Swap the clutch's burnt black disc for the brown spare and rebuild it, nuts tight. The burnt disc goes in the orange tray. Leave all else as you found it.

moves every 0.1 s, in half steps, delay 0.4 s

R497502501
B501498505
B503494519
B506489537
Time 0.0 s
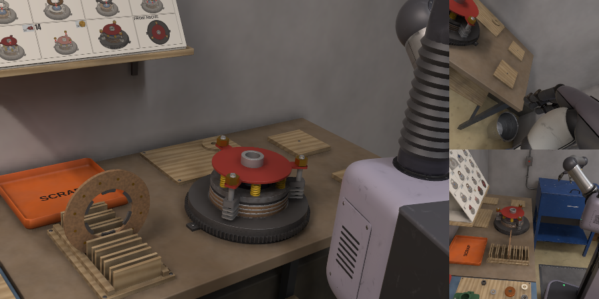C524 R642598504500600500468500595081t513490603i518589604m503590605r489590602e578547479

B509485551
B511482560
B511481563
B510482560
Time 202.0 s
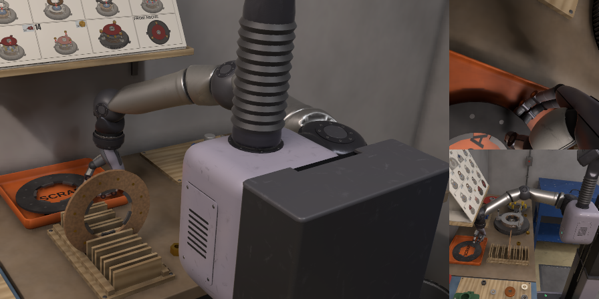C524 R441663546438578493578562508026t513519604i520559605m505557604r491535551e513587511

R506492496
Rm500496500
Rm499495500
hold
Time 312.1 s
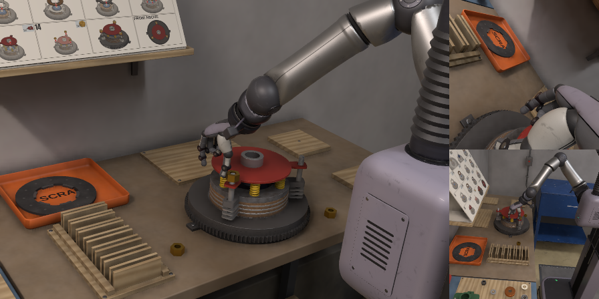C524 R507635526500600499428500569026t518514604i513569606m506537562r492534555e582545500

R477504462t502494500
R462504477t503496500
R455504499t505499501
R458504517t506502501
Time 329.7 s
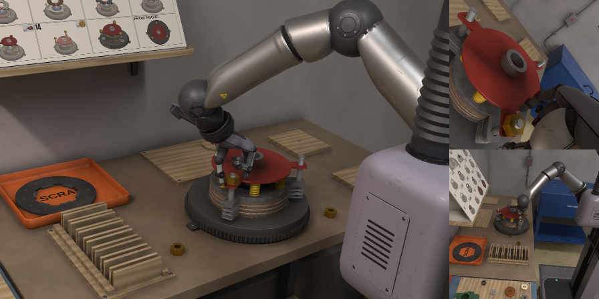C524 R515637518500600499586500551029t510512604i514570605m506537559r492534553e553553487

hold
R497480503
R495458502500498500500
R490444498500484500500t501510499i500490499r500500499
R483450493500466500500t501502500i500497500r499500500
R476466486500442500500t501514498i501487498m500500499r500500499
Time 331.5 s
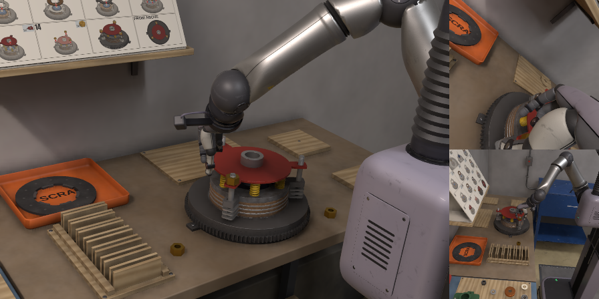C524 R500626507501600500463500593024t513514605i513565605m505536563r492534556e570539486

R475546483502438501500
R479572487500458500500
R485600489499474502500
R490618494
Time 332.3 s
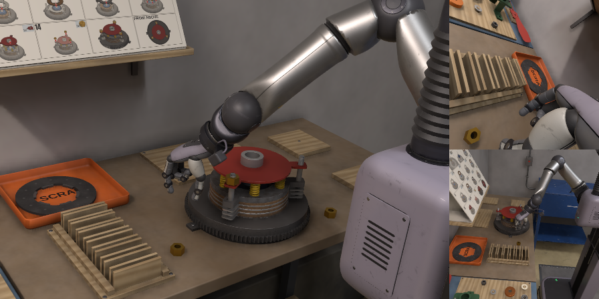C524 R492642500500600500409500541024t513514605i513565606m505536563r492534556e569551499

R497526501
hold
hold
hold
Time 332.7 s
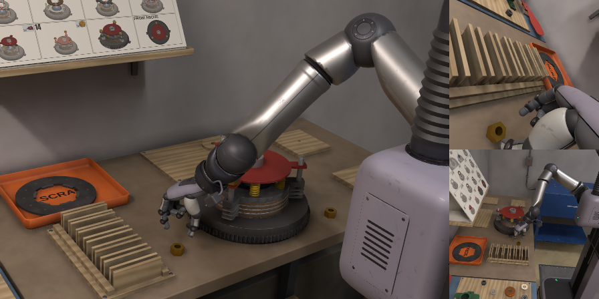C524 R491658499500600500409500541024t513514605i513565606m505536563r492534556e564564505

R499520502500502500500
R499536502500504500500
R497544501
R497542501
R497530501
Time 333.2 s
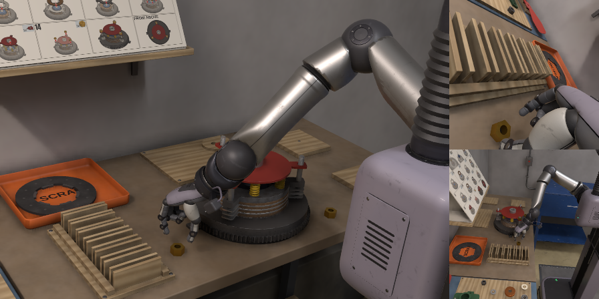C524 R491659499500600500409500541024t513514605i513565606m505536563r492534556e564565506

hold
hold
Rt500505500i500495500
hold
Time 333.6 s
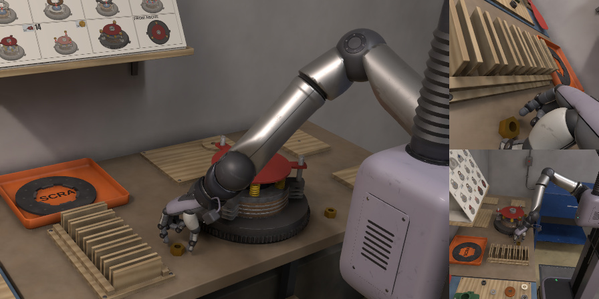C524 R491666499500600500409500542024t513514605i513565606m505536563r492534556e562571507

Rt500505500i500494500
Rt500505500i500494500
Ri500494500
Rt500504500i500494500
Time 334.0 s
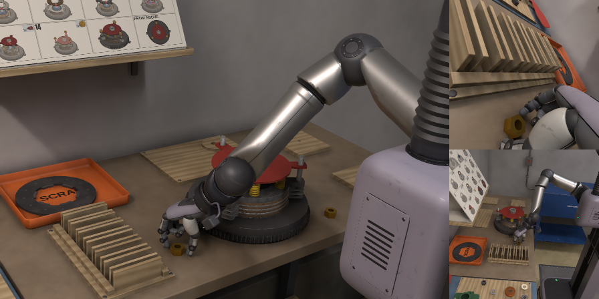C524 R491667499500600500409500542021t513516605i513562606m505536563r492534556e562571507

Rt500505500i500494500
Rt500503499i500495499
Rt500510497i501489496m500500498r500500498
Rt501516495i503484494m501500497
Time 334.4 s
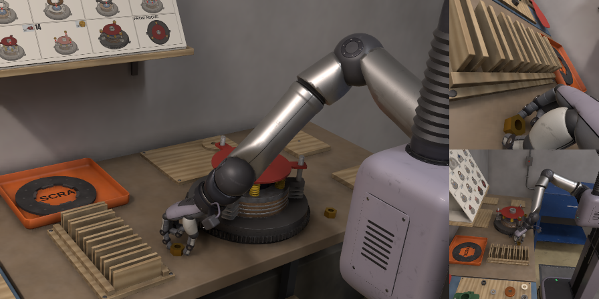C524 R491667499500600500409500542012t513521605i513556606m505536563r492534556e562571507

Rt502518495i503484494r500500497
Rt502518494i503483494m500500497
Rm500500497r500500498
Rr500500498
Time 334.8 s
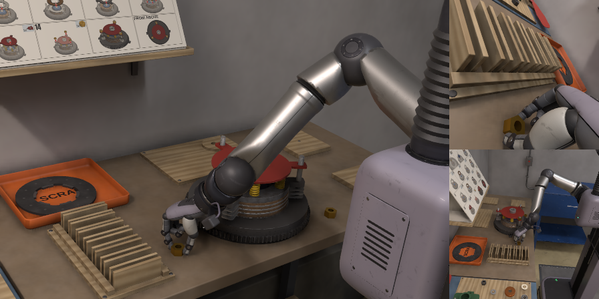C524 R491667499500600500409500542010t513522604i513553605m505536561r492534554e562571507

Rt501517495m500500497r500500498
hold
R497500501t502518495m500500497r500500498
R497484501
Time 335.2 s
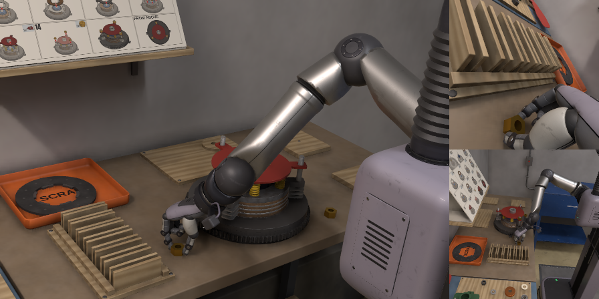C524 R491667499500600500409500542010t513523604i513553605m506536557r492534551e562571507

R497464501
R499440502m500501499r500501498
R501418503e527422472
R500396504e536406461
R502380505e541396448
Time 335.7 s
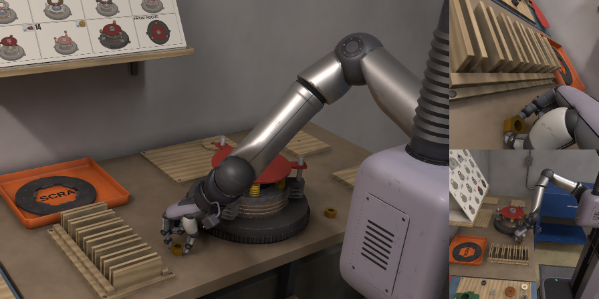C524 R491665499500600500409500542010t513523604i513553605m506536554r492534549e563569507

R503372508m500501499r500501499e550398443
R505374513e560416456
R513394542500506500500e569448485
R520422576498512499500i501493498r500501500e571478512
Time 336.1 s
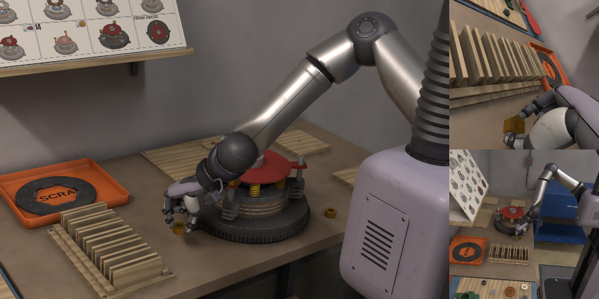C524 R491650499500600500409500542010t513523604i513553605m506537553r492535548e567555501

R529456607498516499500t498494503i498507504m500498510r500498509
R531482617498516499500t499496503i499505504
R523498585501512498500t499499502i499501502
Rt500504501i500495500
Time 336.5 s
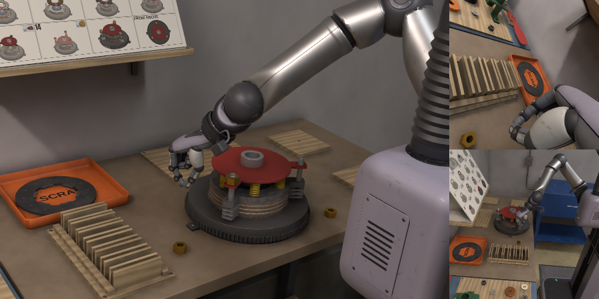C524 R493629504499600501410499544000t514534602i515542602m506538552r492536547e577545498

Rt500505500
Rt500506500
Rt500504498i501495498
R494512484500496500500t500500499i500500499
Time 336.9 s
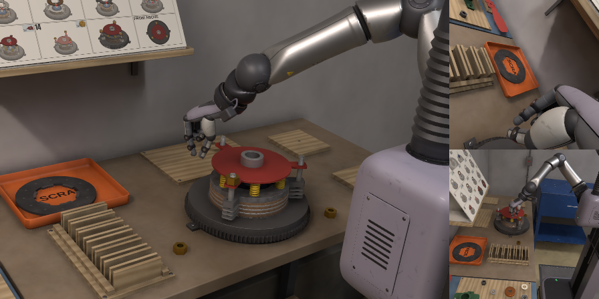C524 R498625521500600500414500552000t513531605i514545606m506536562r492534556e584548503

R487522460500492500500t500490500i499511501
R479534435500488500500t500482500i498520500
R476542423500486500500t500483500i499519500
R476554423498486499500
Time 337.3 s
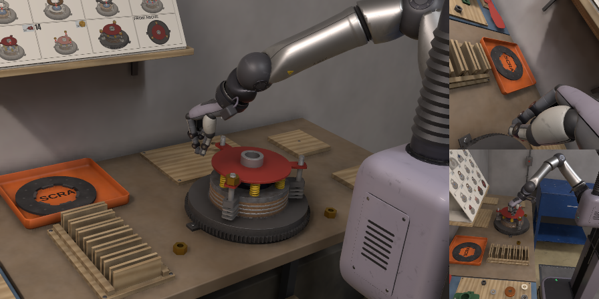C524 R498625520500600500414500552000t512533605i514543605m506536562r492534556e583548503

R479564431498486499500t500495500
R483576447498490499500
R487584464
R491590481
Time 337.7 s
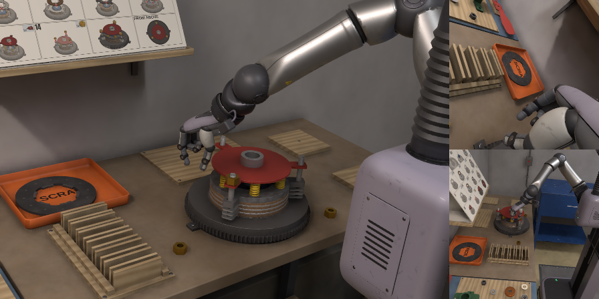C524 R495630510500600501411500546019t512517605i513562605m506536562r492534556e577546499

R492592492
R493586497
R494578498
R496554498
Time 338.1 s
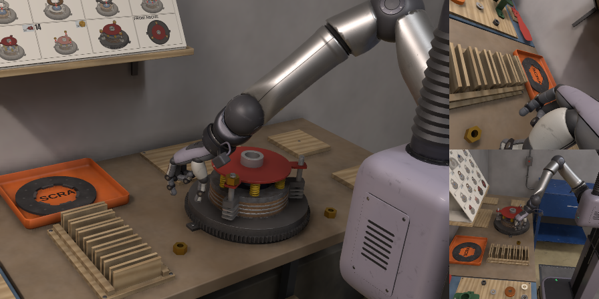C524 R493643501501600500409501541024t512514605i513565605m506536562r492534556e568552500

R497530501
hold
hold
hold
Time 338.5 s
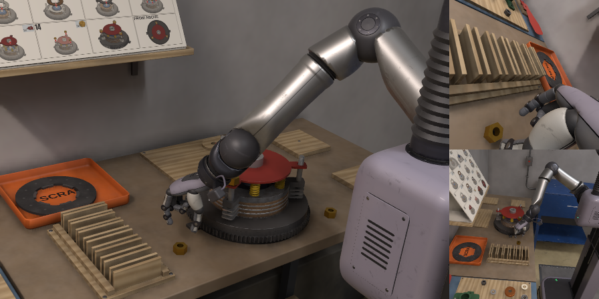C524 R492657500501600500409501541024t512514605i513565605m506536562r492534556e564562505

R497520501500498500500
R498536504
R498546504
R498542504
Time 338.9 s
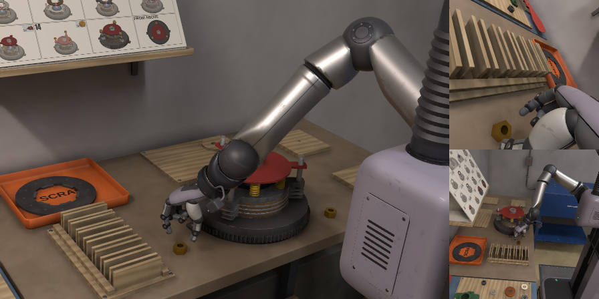C524 R492659500500600500409500541024t512514605i513565605m506536562r492534556e564564505

R497530501
hold
R497506501502500501500
R497504501t500507500i500496500e510500506
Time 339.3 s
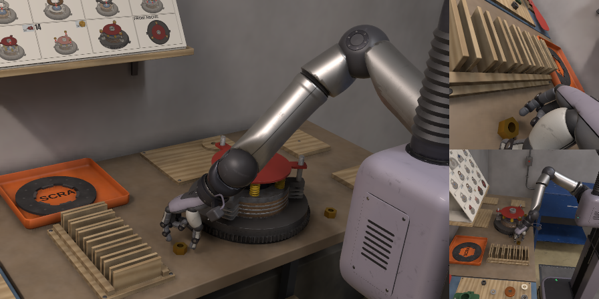C524 R492665500500600500408500540024t512514605i513565605m506536562r492534556e563569507

Ri500495500
Rt500507500i500495500
Rt500506500i500495500
Rt500505500i500495500
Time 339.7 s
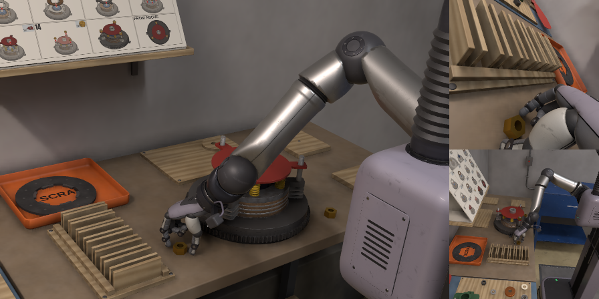C524 R492667500500600501408500540022t512515605i513564605m506536562r492534556e563571508

Rt500505500i500495500
Rt500502499i500498499
Rt501507498i501493498m500500499r500500499
Rt501512496i501488497m500500497r500500497
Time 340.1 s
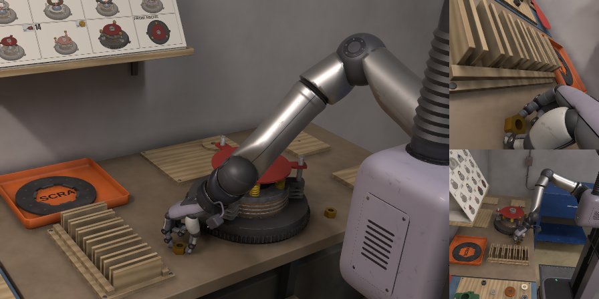C524 R492667500500600501408500540011t512523605i513558606m506536562r492534556e563571508

Rt501515495i502486496
Rm500500497r500500497
Ri502486496m500500497
Rr500500498
Rm500500497r500500498
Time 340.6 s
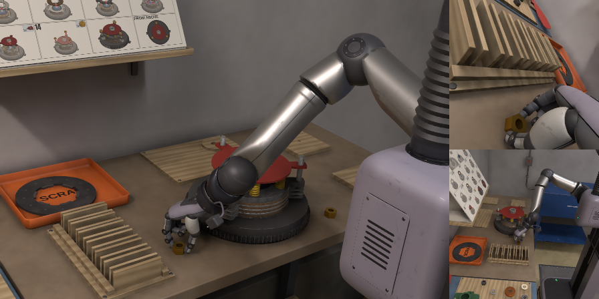C524 R492667500500600501408500540009t513525604i512556605m506536561r492534554e563571508

hold
Rm500500497r500500498
R497500501
R497488501
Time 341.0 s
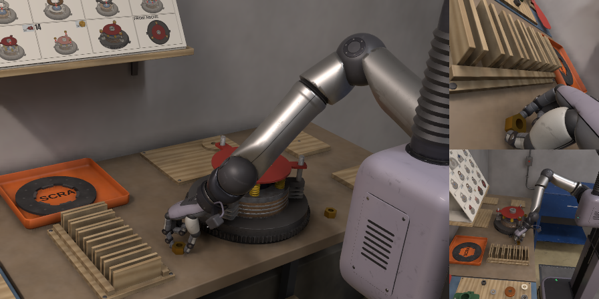C524 R492667500500600501408500540009t512525604i512556605m506536556r492534550e563571508

R499472502t501514496m500501499r500501499
R499458502
R499446502
R499432502
R500420504r500501499
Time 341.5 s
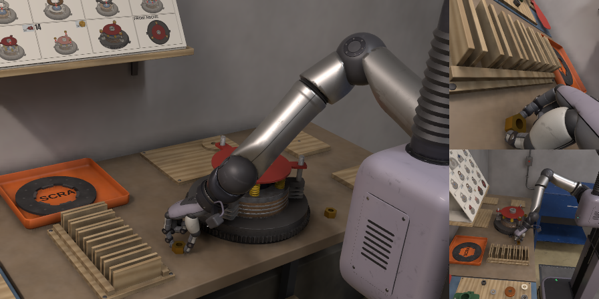C524 R492665500500600501408500540009t512525604i512556605m506536554r492534549e564569508

R500412504e529416458
R501410503
R500410504
R500410506
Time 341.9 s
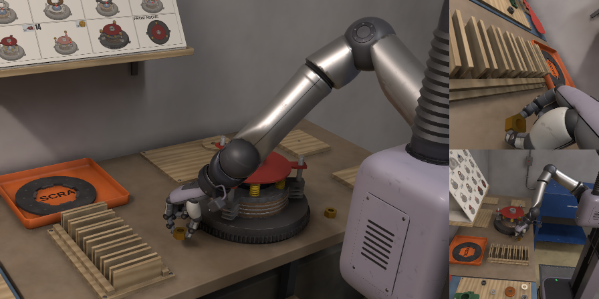C524 R492655500500600501408500540009t512525604i512556605m506537553r492535548e566559503

R502414516498502499500
R507420529498504499500
R514442554498508499500
R519466575500510500500
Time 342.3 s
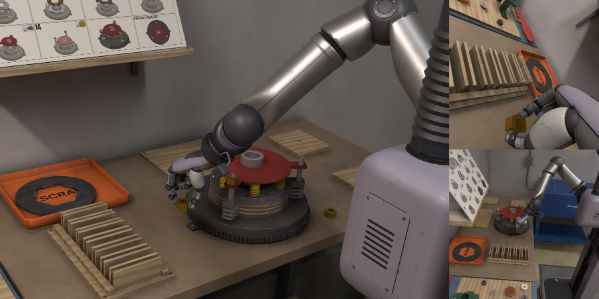C524 R493639501500600501408499540009t512525604i512556605m506537553r492536547e571546495

R522488587500514500500
R522498592500514500500
R522502592500516500500
R522502594500516500500
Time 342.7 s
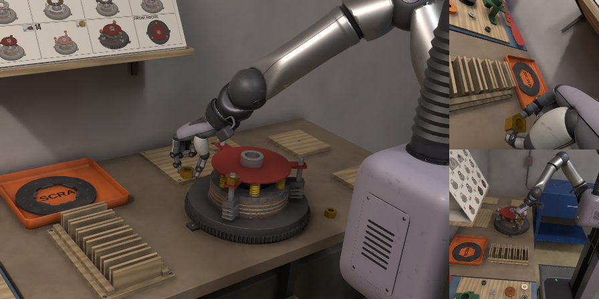C524 R495626507500600500410500543009t512525604i512556605m506537553r492536547e579543497

R522502594501516498500
R522502594501514498500
R524502592500514500500
R524502592500514500500
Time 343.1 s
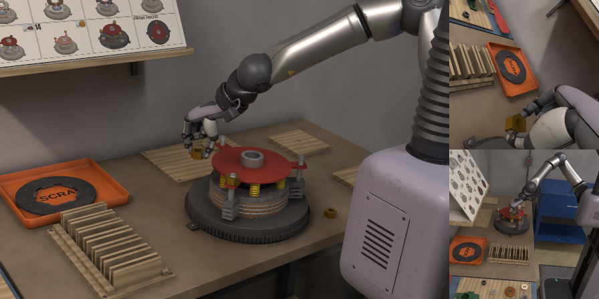C524 R499625524500600500414500552009t512525604i512556605m506537553r492536547e585548503

R524502592500514500500
R522504592500516500500
R522502594500516500500
R520504591502514501500
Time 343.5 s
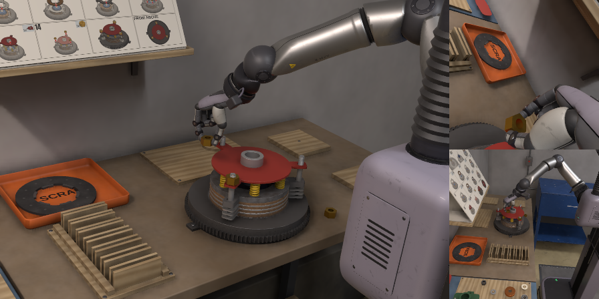C524 R503625538500600500418500558009t512525604i512556605m506537553r492536547e588553508

R518508577502512501500
R514516560501510498500
R506526537
R500534520e496504500
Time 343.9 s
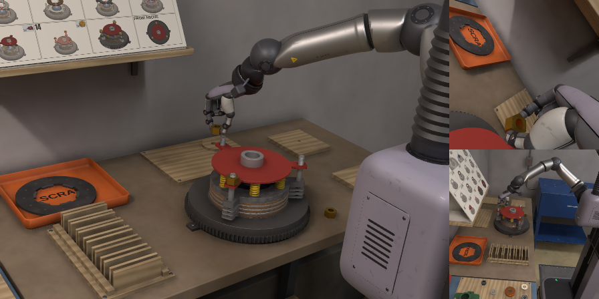C524 R508625554500600500424500565009t512525604i512556605m506537553r492536547e590559512

R497528507
R497516503502500501500
hold
hold
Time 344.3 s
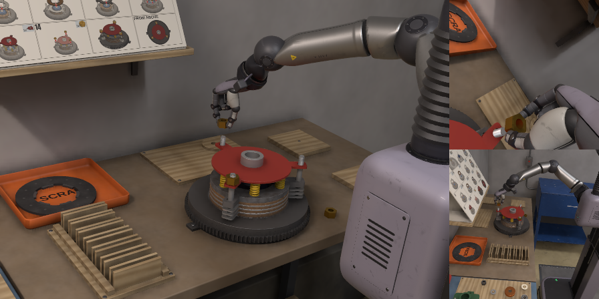C524 R510627563500600500428500569009t512525604i512556605m506537553r492536547e589563514

hold
R497514503
R499524502
R499532502
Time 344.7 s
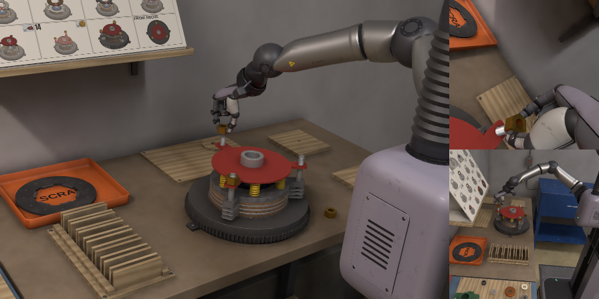C524 R510630564500600500428500569009t512525604i512556605m506537553r492536547e588563514

R497530501
R497522501
Rt500510497i502489497
Rt500503499i501496499
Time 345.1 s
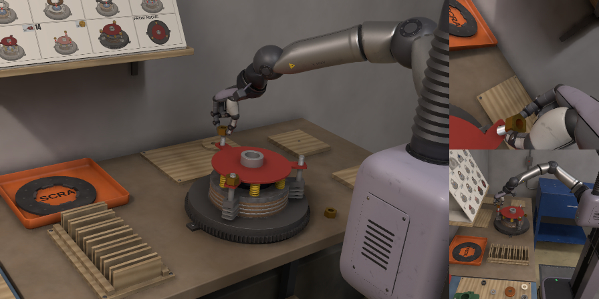C524 R510632564500600501428500569009t512525604i512556605m506537553r492536547e588564514

Rt500499500i500501500
Rt501498500i500502500
Rt501497500i500503500
Rt500496500i500504500
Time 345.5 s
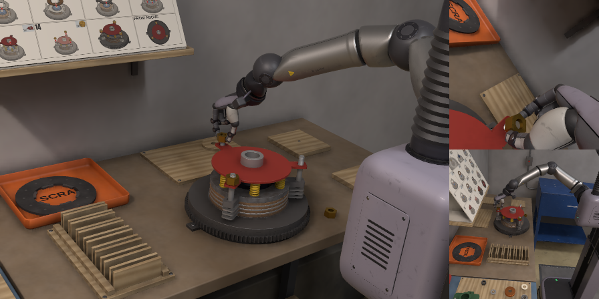C524 R510635564500600501428500569010t512525604i513556605m506537553r492536547e587565515

Rt500489500i500510500m500499504r500499504
Rt500490500i500508500m500499506r500498505
Rt500492500m500499506r500498505
Rm500500505r500500504
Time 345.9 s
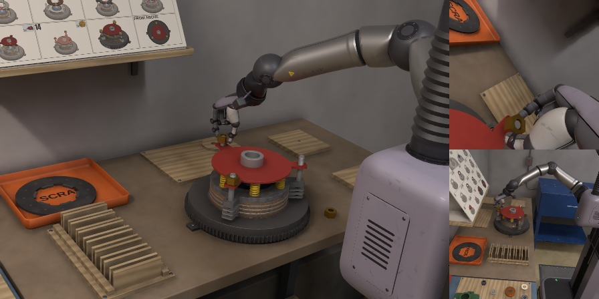C524 R511635564500600501428500569014t513522604i513559605m506537553r492536547e587565515

Rr500500503
hold
hold
Rr500500501
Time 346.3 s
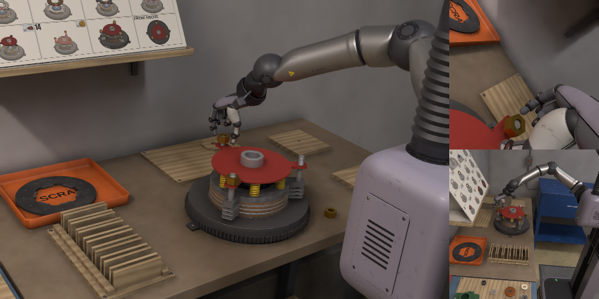C524 R511635564500600501428500569028t512512604i512568605m506536559r492533553e587565515

Rm499500501
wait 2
R469504507498500499500
R445506512
R437506521
R449506529
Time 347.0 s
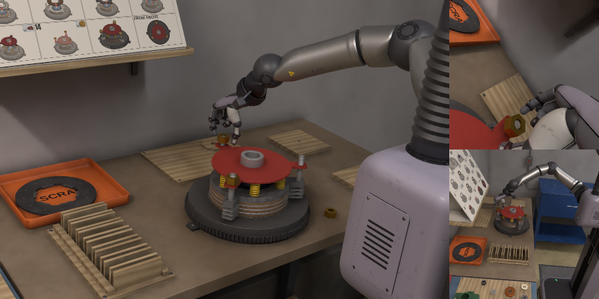C524 R510635564500600500428500569029t512510604i512568605m505536562r492534556e587565515

R474504541
R496504546t498503500
R519504543t497504500
R535504530t494503500
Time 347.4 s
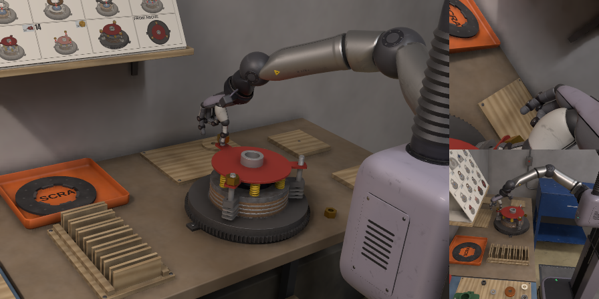C524 R502635566500600499428501569032t514508604i512568605m505536562r492534556e579571515

R544504510500500500500t493500500
R541506485t493495500
R523506466t496492500
R501506457t499491500e519454486
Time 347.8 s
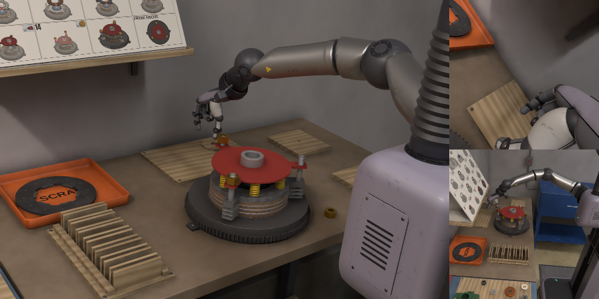C524 R503635572500600500428500569024t517516604i512568605m505536562r492534556e579575516

R476504464t501494500
R460504477t503497500
R453504498t505499501
R457504519t506503501
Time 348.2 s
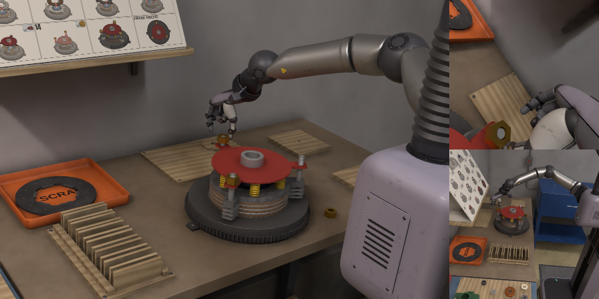C524 R508635568500600500428500569029t508511604i512568605m505536562r492534556e585570516

R473504539t506507501
R493504547t503510500
R516504544t499511500
R535504530t495508500
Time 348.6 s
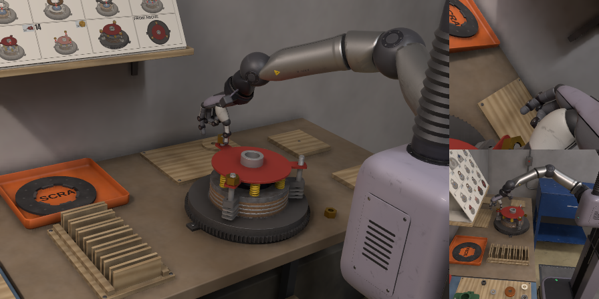C524 R502636566500600500428500569038t511501604i512568605m505536562r492534556e579570515

R544504510t493503500
R540506487t492498500
R524508469t494493500
R503508458t497489501
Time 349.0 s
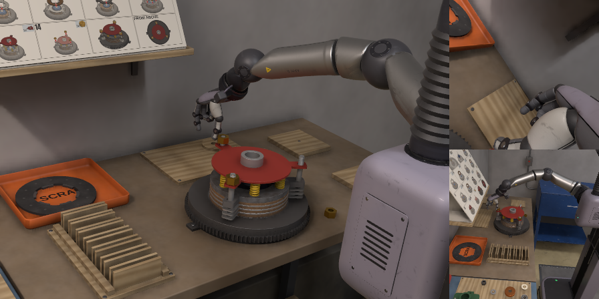C524 R503635572500600499428500569024t519516604i512568605m505536562r492534556e579574516

R477504462t501489501
R459504474t504491501
R451504497t507496500
R456504518t508501500
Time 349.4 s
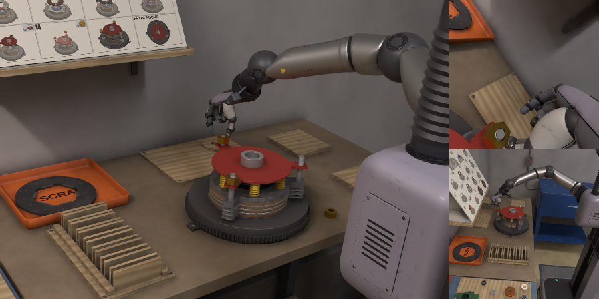C524 R509636569500600500428500569024t507516604i512568605m505536562r492534556e585570516

R473504539t506505500
R493504547t503508500
R517504542t499509500
R535504530t496508500
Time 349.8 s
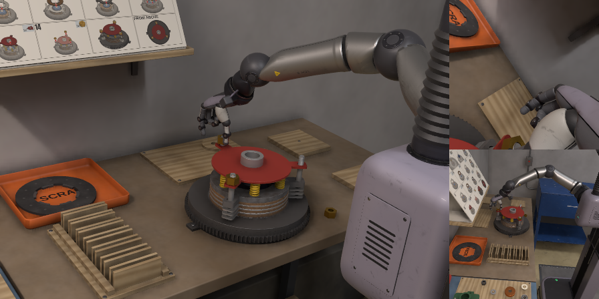C524 R502636567500600499428501569037t514502604i512568605m505536562r492534556e580571515

R544504510t492504501e544470503
R542506487t491498501
R525508467t492492501
R504508458t495488501
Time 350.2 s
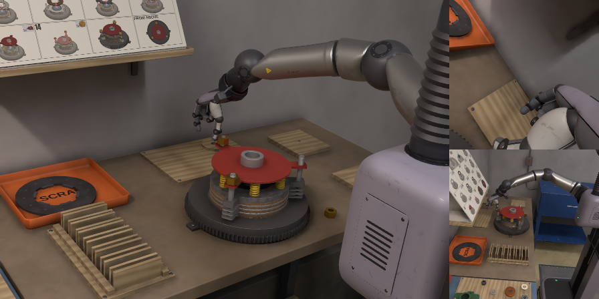C524 R504636572500600500428500569022t520518604i512568605m505536562r492534556e579575516

R477506462t500487501
R459504474t503490500
R451504497t506495500
R457504519t508501500
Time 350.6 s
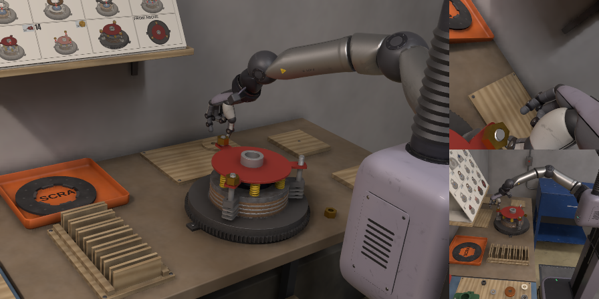C524 R509636569500600500428500569024t507516604i512568605m505536562r492534556e585570516

R474504537t507506501
R494506545t503508501
R517504542t499510500
R534504532t495509500
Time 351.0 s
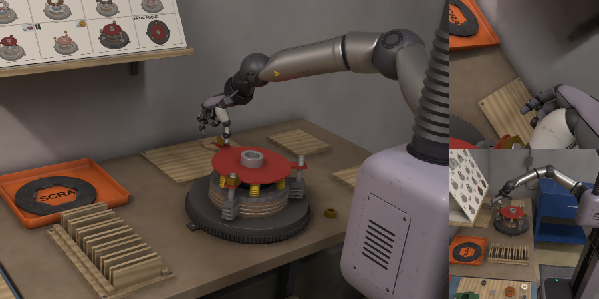C524 R502636566500600499428500569039t512501604i512568605m505536562r492534556e580571515

R543504511t492506500
R541506489t490499500
R527508468t491493500
R504508458t495488501
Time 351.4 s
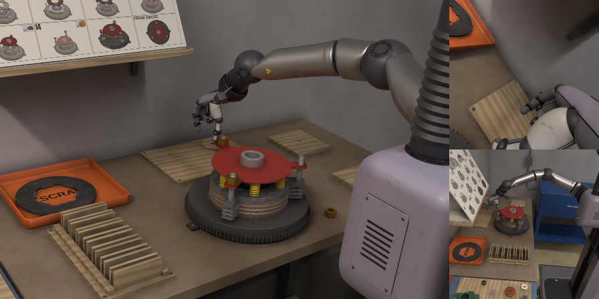C524 R503636572500600499428500569025t521515604i512568605m505536562r492534556e579575516

R478506460t499487501
R459506474t503490501
R451504497t506495500
R456504518t508500501
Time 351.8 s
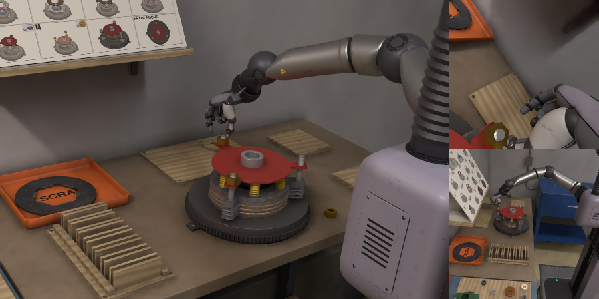C524 R509636569500600500428500569023t507516604i512568605m505536562r492534556e585570516

R474504537t507506501
R493504547t504509500
R517504542t500511500
R534504532t496510500
